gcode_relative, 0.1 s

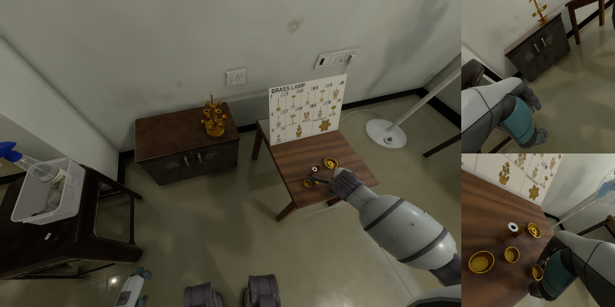R 474 -521 447, -18 -19 -96, 73 -69 0, 26, tips 21 25 153, 22 90 155, 9 54 93. L 200 339 336, -1 0 -100, -100 0 1, 45, tips 21 -25 153, 30 -91 154, 6 -91 154. Base. Head -7 58. Camera 246 -8 1215, 52 -6 -85, -12 -99 0

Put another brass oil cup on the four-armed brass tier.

T1 G91 G1 X0.0 Y0.0 Z0.0 A0.0 B0.0 C0.0 S15.0
T1 M100 (thumb) 0.0 3.3 0.0
T2 G91 G1 X0.0 Y0.0 Z0.0 A0.0 B0.0 C0.0 S45.6
